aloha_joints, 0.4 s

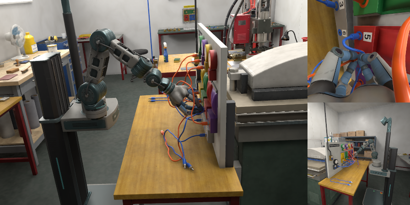R joints 71 -60 13 124 -10 -6 36, 626 -200 992, 77 2 -64, 47 -70 54, 6, tips 0 -17 155, 8 0 159, 0 8 159, -19 0 156. Torso joints 581. Base. Camera 522 -1462 1522, -8 93 -36, 100 6 -7
[1.242, -1.046, 0.221, 2.159, -0.172, -0.100, 0.631, 0.04, 0.000, -0.017, 0.155, 0.008, 0.000, 0.159, 0.000, 0.008, 0.159, -0.019, 0.000, 0.156, 0.581, 0.000, 0.000, 0.000]

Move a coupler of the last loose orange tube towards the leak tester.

[1.221, -1.031, 0.244, 2.128, -0.165, -0.090, 0.636, 0.00, 0.000, 0.014, 0.133, -0.043, 0.000, 0.105, 0.000, -0.043, 0.105, 0.028, 0.000, 0.114, 0.581, 0.000, 0.000, 0.000]
